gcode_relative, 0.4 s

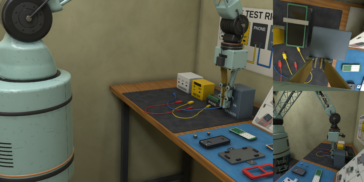R 597 -591 58, -1 0 -100, -74 -67 0, 7. Base. Camera -825 -620 523, 91 28 -30, 30 -95 3

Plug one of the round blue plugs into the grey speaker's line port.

G91 G1 X0.0 Y0.0 Z0.0 A-0.3 B-0.3 C0.0 S22.5
